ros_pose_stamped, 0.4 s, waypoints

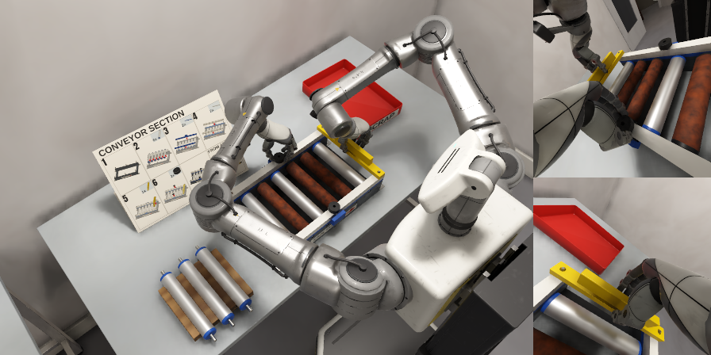R 504 -179 131, 0 0 -100, 4 -100 0, 34, tips 14 26 134, 25 76 135, 6 76 135, -11 77 131. L 622 20 114, 0 1 -100, 56 83 1, 28, tips 15 -28 134, 25 -71 135, 6 -72 135, -11 -67 131. Base. Camera -102 595 1303, 47 -34 -82, -62 -79 -3
right_pose: {position: {x: 0.5036, y: -0.1789, z: 0.1305}, orientation: {x: 1.000, y: 0.018, z: -0.001, w: 0.001}}
right_gripper: {position: 0.0341}
right_thumb: {thumb_x: 0.0145, thumb_y: 0.0257, thumb_z: 0.1341}
right_index: {index_x: 0.0248, index_y: 0.0758, index_z: 0.1354}
right_middle: {middle_x: 0.0065, middle_y: 0.0761, middle_z: 0.1350}
right_ring: {ring_x: -0.0113, ring_y: 0.0767, ring_z: 0.1314}
left_pose: {position: {x: 0.6219, y: 0.0200, z: 0.1140}, orientation: {x: -0.291, y: -0.957, z: -0.006, w: 0.002}}
left_gripper: {position: 0.0277}
left_thumb: {thumb_x: 0.0149, thumb_y: -0.0279, thumb_z: 0.1340}
left_index: {index_x: 0.0249, index_y: -0.0714, index_z: 0.1353}
left_middle: {middle_x: 0.0059, middle_y: -0.0723, middle_z: 0.1353}
left_ring: {ring_x: -0.0112, ring_y: -0.0673, ring_z: 0.1313}
base: {forward: 0.0000, left: 0.0000, turn_left: 0.000}

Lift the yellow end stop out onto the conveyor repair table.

right_pose: {position: {x: 0.5037, y: -0.1790, z: 0.1300}, orientation: {x: 1.000, y: 0.018, z: 0.000, w: 0.001}}
right_gripper: {position: 0.0343}
right_thumb: {thumb_x: 0.0143, thumb_y: 0.0259, thumb_z: 0.1342}
right_index: {index_x: 0.0247, index_y: 0.0754, index_z: 0.1351}
right_middle: {middle_x: 0.0064, middle_y: 0.0768, middle_z: 0.1352}
right_ring: {ring_x: -0.0113, ring_y: 0.0772, ring_z: 0.1314}
left_pose: {position: {x: 0.6206, y: 0.0207, z: 0.1138}, orientation: {x: -0.077, y: -0.997, z: -0.001, w: 0.002}}
left_gripper: {position: 0.0132}
left_thumb: {thumb_x: 0.0158, thumb_y: -0.0468, thumb_z: 0.1289}
left_index: {index_x: 0.0240, index_y: -0.0607, index_z: 0.1319}
left_middle: {middle_x: 0.0068, middle_y: -0.0656, middle_z: 0.1331}
left_ring: {ring_x: -0.0112, ring_y: -0.0672, ring_z: 0.1313}
base: {forward: 0.0000, left: -0.0001, turn_left: 0.000}
